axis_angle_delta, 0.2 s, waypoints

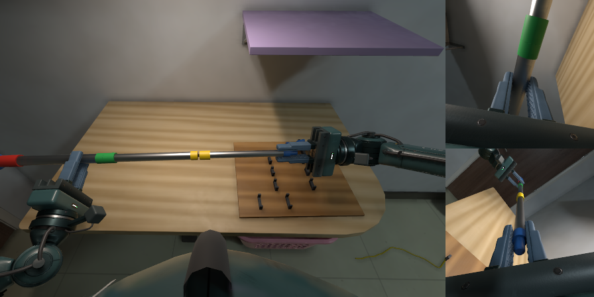R 429 -159 177, 1 100 -1, 38 0 93, 17. L 429 303 179, 98 1 18, 18 1 -98, 21. Base. Head -3 46. Camera 110 -4 528, 70 -4 -72, -5 -100 0

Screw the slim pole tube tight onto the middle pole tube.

right position: 0.0 0.0 0.0; rotation: 0.01 1.00 -0.02 28.5; gripper: 1.0
left position: 0.0 0.0 0.0; rotation: -0.59 -0.78 0.22 0.2; gripper: 0.0
base: 0.0 0.0 0.0
